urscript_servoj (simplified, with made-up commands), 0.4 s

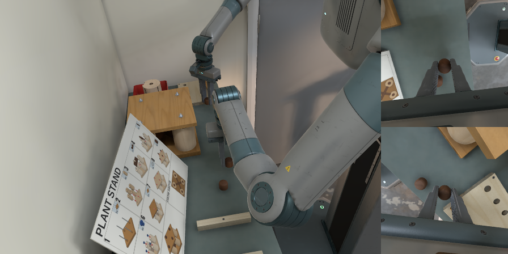R joints 44 62 -81 107 58 -66 2, 453 -390 53, 0 0 -100, 75 -66 0, 28. L joints 34 16 -76 108 37 -99 -6, 394 -5 54, 0 0 -100, -100 -7 0, 28. Torso joints 912. Base. Camera 434 669 768, 8 -77 -63, -99 -1 -12
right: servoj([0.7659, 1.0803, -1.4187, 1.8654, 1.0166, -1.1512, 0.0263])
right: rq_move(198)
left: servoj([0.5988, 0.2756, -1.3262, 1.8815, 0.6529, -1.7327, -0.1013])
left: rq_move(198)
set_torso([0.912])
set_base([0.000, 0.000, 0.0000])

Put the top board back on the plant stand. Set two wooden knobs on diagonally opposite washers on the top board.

right: servoj([0.9245, 1.1510, -1.3511, 2.0325, 1.1677, -1.3492, -0.0405])
right: rq_move(255)
left: servoj([0.7684, 0.2171, -1.2917, 1.9530, 0.8391, -1.8738, 0.4457])
left: rq_move(254)
set_base([0.000, 0.000, -0.0002])
